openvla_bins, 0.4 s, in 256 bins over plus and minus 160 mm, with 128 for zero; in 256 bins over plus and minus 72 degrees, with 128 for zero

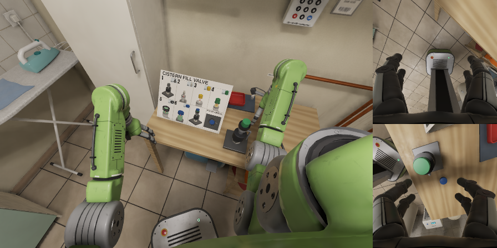R 346 -34 736, 1 56 83, 54 -70 47, 90, tips 19 -53 146, 18 53 147, -18 53 146, -18 -53 146. L -207 75 643, 0 57 82, 96 -24 17, 126, tips 18 74 147, 18 -74 147, -18 -74 147, -18 74 147. Base. Camera 839, 0 -57 -82

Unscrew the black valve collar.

94 131 130 128 128 128 182 128 128 128 128 128 128 128 128 128 128 128 128 128 128 128 128 128 128 255 128 128 128 128 128 128 128 128 128 128 128 128 128 128 128
